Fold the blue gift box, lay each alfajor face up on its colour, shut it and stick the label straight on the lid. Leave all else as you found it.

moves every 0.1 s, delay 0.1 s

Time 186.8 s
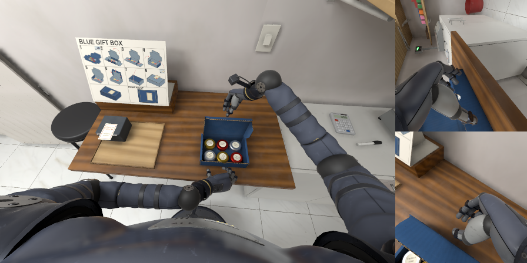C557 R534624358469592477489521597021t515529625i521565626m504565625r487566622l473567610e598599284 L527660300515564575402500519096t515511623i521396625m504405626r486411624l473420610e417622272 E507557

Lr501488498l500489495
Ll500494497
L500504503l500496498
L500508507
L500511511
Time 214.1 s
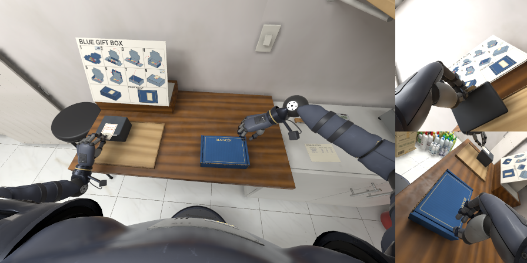C557 R557642334500600500400500506014t515532624i521561625m504562625r487562622l472564609e623582270 L393648339516535593493594466000t515459624i521448625m504447624r487449622l472450610e372585256 E507557

L500494499i500511496r501505498
L500488498
L500482497t501485494r501502499
R500500499500499499500 L499474494
L501469494
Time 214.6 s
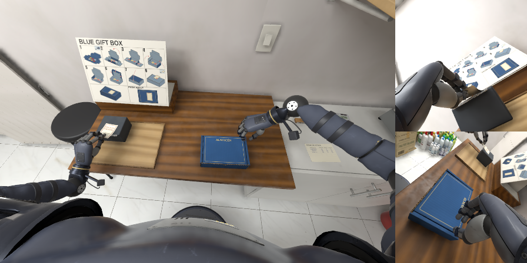C557 R557642334500600500400500506014t515532624i521561625m504562625r487562622l472564609e623582270 L393644338516535592494594466000t515458624i522449625m504446625r488454621l472450610e370580255 E507557

R500500500500500500500 L504468493
L510471493m501505498
L523479493500500500500
L537488493
L549496494499500500500
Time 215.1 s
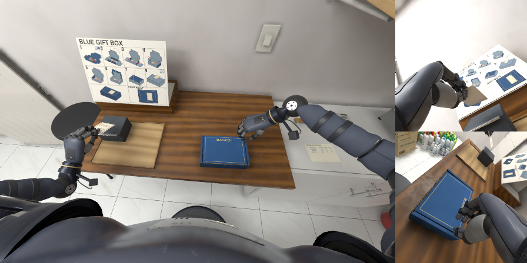C557 R557642334500600500400500505014t515532624i521561625m504562625r487562622l472564609e623582271 L398629334516535592494594466000t515459624i522449625m505446625r488454621l472450610e366565255 E507557

L557500494498500501500
L560502494
L560503494499500500500
L560503495499500500500
L560503495498500500500
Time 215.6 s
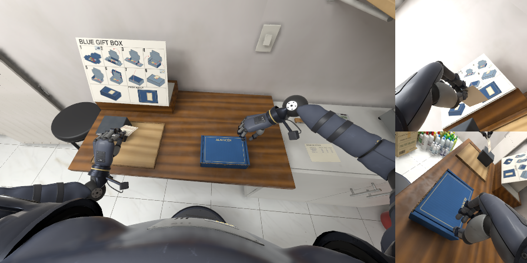C557 R557642334500600500400500505014t515532624i521561625m504562625r487562622l472564609e623582271 L431629330514538592494593463000t515459624i522449625m505447625r488454621l472450610e370582254 E507557

L560503494498500500500t501486495m500505497e522542501
L560503493e526543502
L560502494499500500500e531544501
L559503494498500500500e536543500
L560503494498500500500e540542500
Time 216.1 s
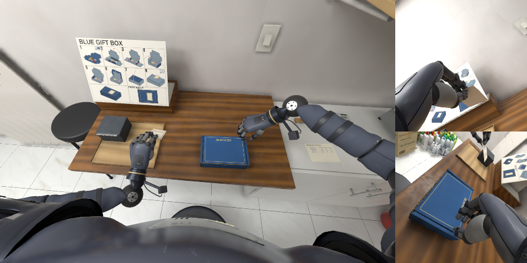C557 R557642334500600500400500505014t515532624i521561625m504562625r487562622l472564609e623582271 L461630328513540591494592461000t515459624i522449625m505447624r488454621l472450610e382601254 E507557

L560503494498500500500e544540500
L559503494498500500500e547536501
L559503494498500500500e550531501
L559504495498500501500e553527501
L559507496497501501500e554523500
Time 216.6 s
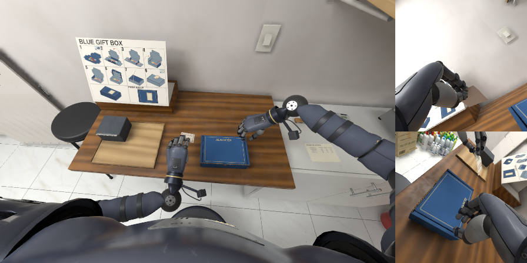C557 R557642334500600500400500505014t515532624i521561625m504562625r487562622l472564609e623582271 L493632324512543590494590458000t515459624i522449625m505447624r488454621l472450610e407622254 E507557

L559509498496501500500e555519501
L558511498496500500500e556514502
L555512499496500500500
L550512499496501500500
L537509500497501501500
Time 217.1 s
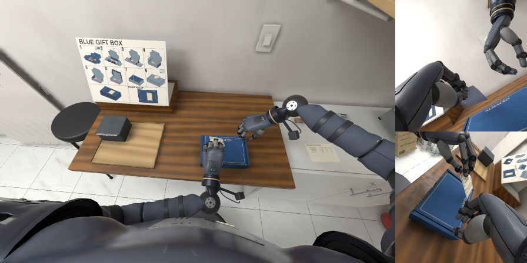C557 R557642334500600500400500505014t515532624i521561625m504562625r487562622l472564609e623582271 L525637323511548587494588452000t515459624i522449625m505447624r488454621l472450610e438631255 E507557

L524505500498500501500t502486495m500506497
L511503500498500500500
hold
L499500499
hold
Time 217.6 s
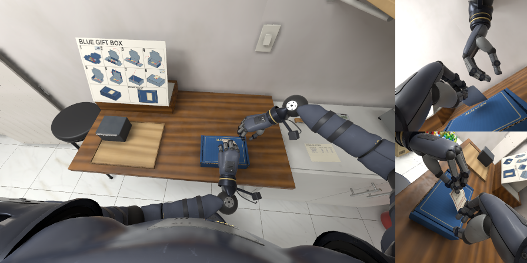C557 R557642334500600500400500505014t515532624i521561625m504562625r487562622l472564609e623582271 L537640323511552585493586449000t515459624i522449625m504447624r488454621l472450610e450631254 E507557

L500500500
L500503501
L499507501500499500500
L499512498501498499500
R499500500 L500516496e504499501
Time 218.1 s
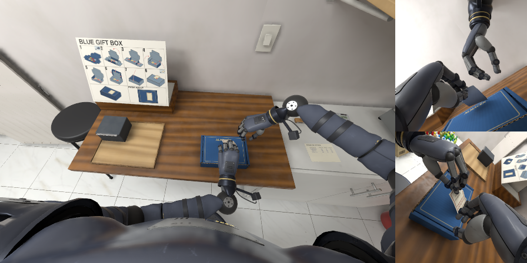C557 R557642334500600500400500505014t515532624i521561625m504562625r487562622l472564609e623582271 L537642323511552585493586449000t515459624i522449625m504447624r488454621l472450610e450631254 E507557

R494500500 L500517493e503500500
R488502501 L500516492e502500497
R478503503 L500513493499500500500e502500496
R470504504 L499509496e502500498
R467507504 L499505498
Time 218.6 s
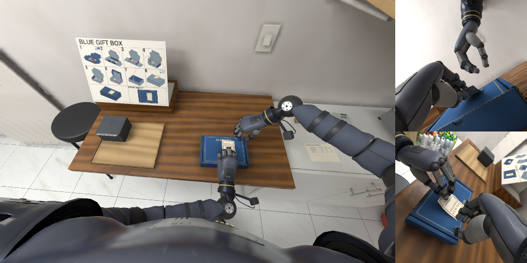C557 R550643335500600500400500505014t515532624i521561625m504562625r487562622l472564609e619585275 L537650320510551585494586449000t515459624i522449625m504447624r488454621l472450610e451631253 E507557

R469511503
R477516501e487508510
R486520499
R494520499
R498518499
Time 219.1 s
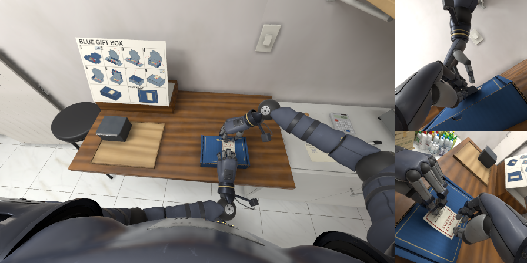C557 R538650336500600500400500505014t515532624i521561625m504562625r487562622l472564609e613588279 L537651319510552585494586449000t515459624i522449625m504447624r488454621l472450610e452631253 E507557

R500513499
R501508499m500500501
R501509499
Ri500501501
R501509499
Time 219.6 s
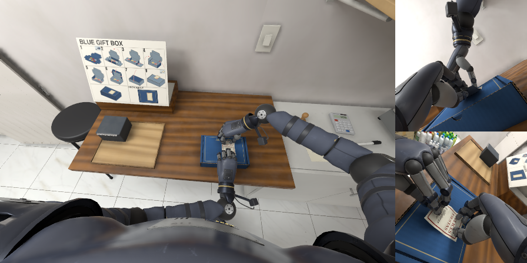C557 R537654336500600500400500505014t515531624i521560625m504561625r487562622l472564609e612590280 L537651320510551585494586449000t516459624i522449626m504448624r488454621l472450610e452631254 E507557

Rm500501501
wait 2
Rt499502500i500503501m500502502 L500495503495500501500t501493498i499506498m500503499
L501492506490500501500t500499500i500501500m500501500
L501494506486500502500t500501500i500498500m500498500r500498500l500498500
Rm500503502 L501498506483500502500t500503500i500497500m500497500r500497500l500497500
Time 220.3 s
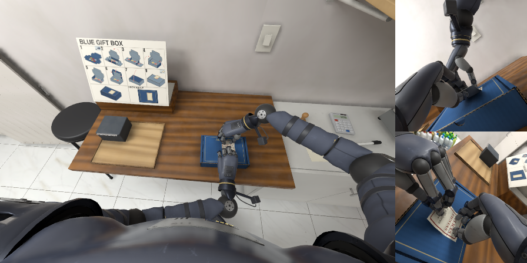C557 R537654336500600501400500505014t515531625i521560625m504560625r487562622l472564609e612590280 L537649321509559580493580441000t516460625i522448626m504447625r488454621l472450610e451632253 E507557

Rt499503500i500504501 L501499506481500502500t500504500i501493501m500496500r500495500l500496500
L501499506482500502500t500508499i500489500m500492500r500488501l499490500e506500497
Rm500504502 L500500505483500502500t500508500i499493500m500494501l500490500e505499506
L500501505483500502500t500507500i499497499r499491501e505499514
L500501504483500502500t500505500i499500499l501495500e505498517
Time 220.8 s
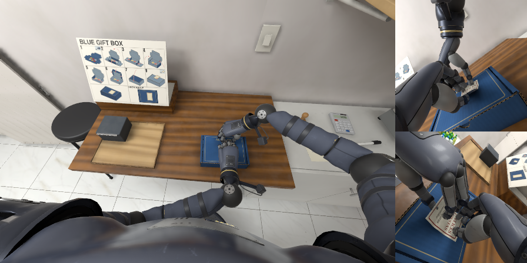C557 R537654336500600501400500505014t515532625i521562626m504561625r487562622l472564609e612590280 L537650322506584553490554416016t515469624i522438626m504439625r488440622l472438609e454631252 E507557

L501501504485500502500m500499500e505497518
Rt499502499 L501500503491500501500r500499500e503498512
L500500501t500501500
L500500499498500500500e499500503
Rt499503499i500503500m500504502 L500500497498500500500t500500501e499499506
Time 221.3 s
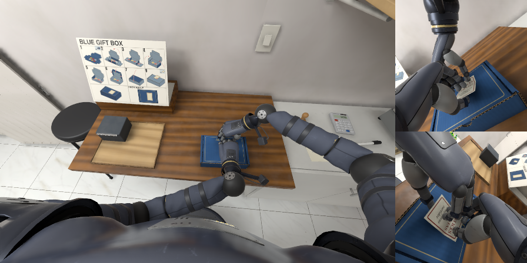C557 R537654336500600501400500505014t515532624i521561625m504561625r487562622l472564609e612590280 L537650322505591540489540409018t515471624i521438625m504438625r487438622l472435610e455631258 E507557

L500500496498500500500t500498501e498499507
Rm500505502 L499500498498500500500e499499507
L499500500e500499505
hold
L500501501
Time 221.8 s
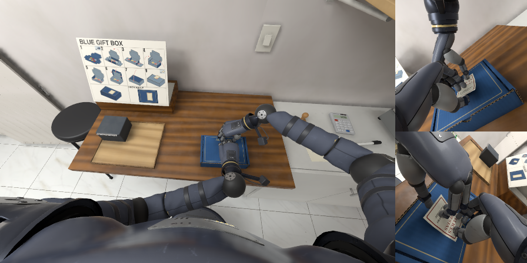C557 R537654336500600501400500505014t515532624i521563625m504561625r487562622l472564609e612590280 L537650320505592538489538408016t515469625i521438625m504438625r487438622l472435610e454630260 E507557

Ri500501501
Rt499502500
Rm500505503
Rt499501500i500501501 L500501502
L500501503
hold
Rt499500500
Rm499506503
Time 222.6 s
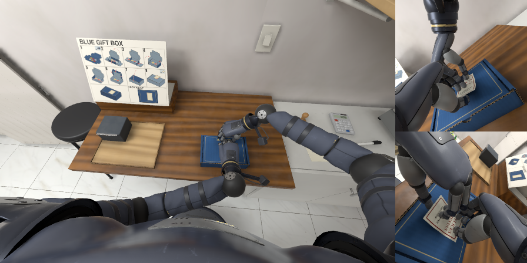C557 R537654336499600501400499505013t514533624i521561626m504561625r487562622l472564609e612591280 L537650321505592538489538408016t515469625i521438625m504438625r487438622l472435610e454630261 E507557

hold
Rm499507503 L499500499
L499499496501501500500
Rt500499499 L492496491502503500500t500508499i500491500m500492500r500491500l500492500
L482492487505507499500t500516500i500483501m500487500r500487500l500487500
Rt500499500i501502500m500507502 L468488487507511498500t500516500i500484500m500487500l500487500
Rt501500501 L455486489509514498500m500489500r500489500l500490499
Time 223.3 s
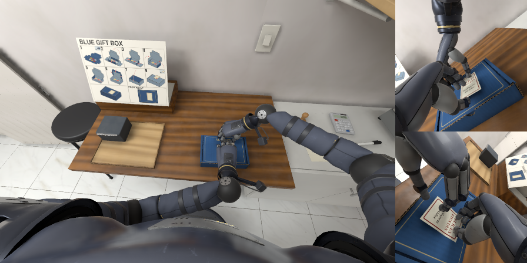C557 R537654336499600501400499505014t514532624i521561626m504561625r487562622l472564609e611591280 L533648317508591541485542411032t515477624i521429625m504430625r487430622l472428610e447631259 E507557

R502507498m500508503 L447486494509516497500m500494500r500493500
R502502496t501501500i500499500m500501501 L444487501508517497500l500497500
R501498491t501505498i499495499m500497499 L443489509506518497500
R500495484 L444490515505519497500
R499497482t500498501i500501500m500499500 L445491519504518497500
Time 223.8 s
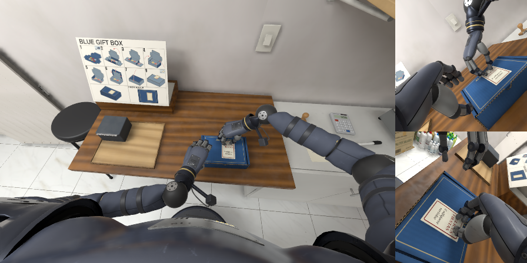C557 R537653333500600500400500505009t515536623i521559625m504561625r487562622l472564609e614590277 L503640315528582549460557428052t515487625i521420625m504420625r487419622l472417609e395612262 E507557

R500504484 L447492521503517498500
R500508490 L456494518503515498500
R501509496 L469497513502511499500
R501508498m500501500 L482499507500506500500
Rt500499500 L493500503500502500500
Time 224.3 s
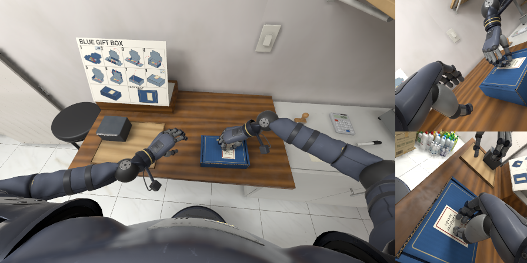C557 R537654328500600500400500505013t515533624i521561625m504561625r487562622l472564609e616590275 L482636324543579545445562443052t515487625i521420625m504420625r487419622l472417609e376590263 E507557

R501505498
R500500496
R500496491m500501501
R500494484
R499497482
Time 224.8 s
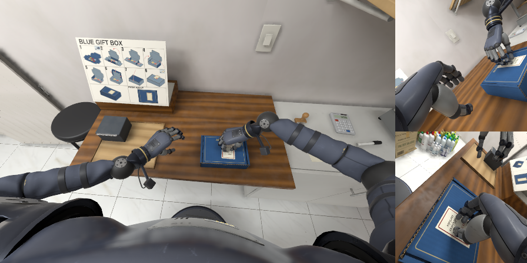C557 R537653325500600500400500505015t515532624i521561625m504562626r487562622l472564609e617590272 L480636324544579544444562444052t515487625i521420625m504420625r487419622l472417609e375588261 E507557

R499505485
R499509491e502500497
R500510497
R501509499
Rt500501500
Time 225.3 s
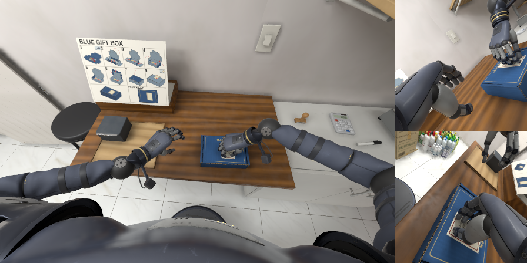C557 R536654320500600500400500505015t515531624i521561625m504561625r487562622l472564609e619589271 L480636324544579544444562444052t515487625i521420625m504420625r487419622l472417609e375588262 E507557

R502506499t500491500i500509500m500509500r500509500l500509500
R502502499t500480500i500518501m500520500r500513500l500514501
R505494500t500475500i500519501m500520500r500517500l500515500
R511484501500502500500t500478499i500516500m500518499r500511500l500510499
R523477501500505501500t500496500i500505499m500506500l500505499
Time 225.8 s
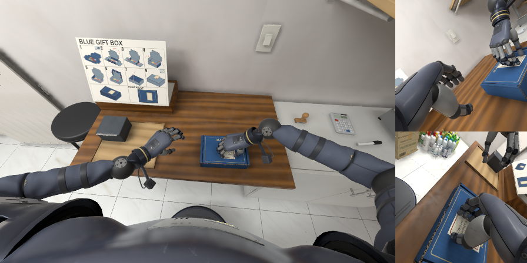C557 R537653319500600500400500505048t515515624i521577626m504578625r487575622l472578610e619589270 L480636324544579544444562444052t515487625i521420625m504420625r487419622l472417609e375588262 E507557

R538477501500509500500t500504501i500499500m500499501
R550479501500512500500t500507501m500496501
R557480501500513500500t500504500
R558481502500513500500m500498500
R556482502500512500500
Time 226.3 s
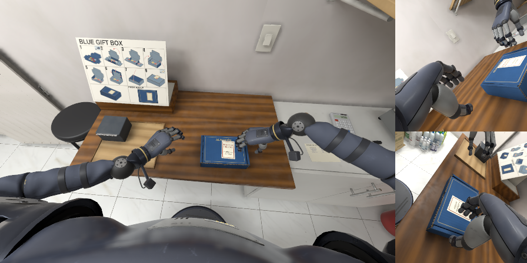C557 R562641320500600500403500525053t515513625i521580626m504581625r487581622l472582609e633575253 L480636324544579544444562444052t515487625i521420625m504420625r487419622l472417609e375588262 E507557

R547485501499510500500
R534489501499508500500
R520494501500505500500
R508498501
hold
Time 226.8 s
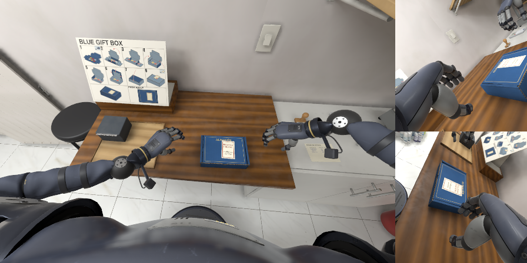C557 R581634321500600500408499539052t515513624i521580626m504580625r487581622l472583609e637568245 L480636324544579544444562444052t515487625i521420625m504420625r487419622l472417609e375588262 E507557

hold
hold
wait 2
L500499499
hold
hold
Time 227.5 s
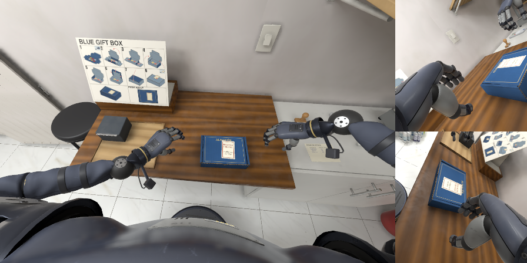C557 R581634321500600500408500539052t515513624i521580626m504580625r487581622l472583609e637568245 L480636324544579544444562444052t515487625i521420625m504420625r487419622l472417609e375588262 E507557

hold
hold
hold
hold
hold
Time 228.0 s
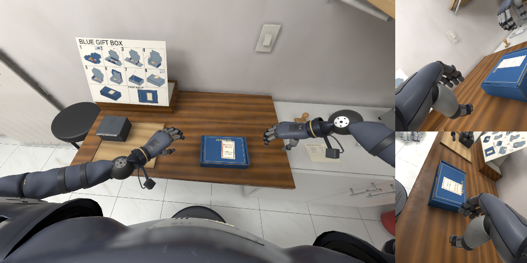C557 R581634321500600500408500539052t515513624i521580626m504580625r487581622l472583609e637568245 L480636324543579544444562444052t515487625i521420625m504420625r487419622l472417609e375588262 E507557

hold
hold
hold
hold
hold
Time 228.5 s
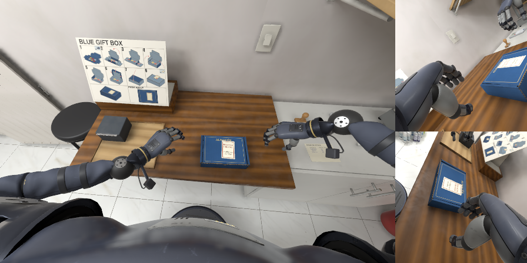C557 R581634321500600500408500539052t515513624i521580626m504580625r487581622l472583609e637568245 L480636324543579544444562444052t515487625i521420625m504420625r487419622l472417609e375588262 E507557

done
